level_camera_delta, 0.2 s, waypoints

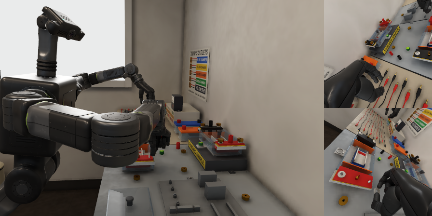R -18 352 868, 0 100 0, 19 0 98, 5, tips 18 32 107, 18 60 109, 7 45 64, -10 42 58, -22 41 52. L -83 249 1335, 0 100 0, -92 0 39, 15, tips 15 -32 124, 24 -62 126, 6 -62 125, -10 -40 66, -22 -39 60. Base. Camera 442, 0 19 98, 100 -3 0

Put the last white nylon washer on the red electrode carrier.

R482501528500493500495t500503498i501495498m500500500r500500500l500500500 L500500500500500500501t500500500i500500500m500500500r500500500l500500499 B500500500
